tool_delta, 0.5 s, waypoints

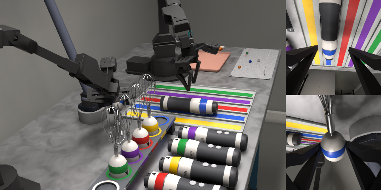R -127 507 1065, 7 67 73, -100 5 5, 46. L 129 481 1119, 14 99 -7, 39 1 92, 66. Camera 588, -3 41 91, 100 8 0

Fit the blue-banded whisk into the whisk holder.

R512502517500480502495 L486577456500500501499
